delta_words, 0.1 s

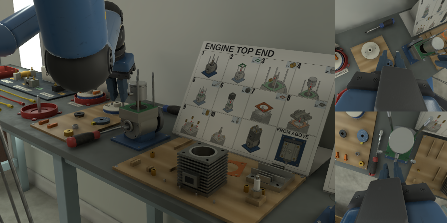R -130 273 965, 5 93 37, 96 6 -27, 17. L -199 225 1155, 65 74 15, 23 0 -97, 24. Base. Camera 415, 0 31 95, 100 0 0

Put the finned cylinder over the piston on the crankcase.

R down 2 away 2 tipaway 7 ccw 8 tipright 4 L right 0 B500500500
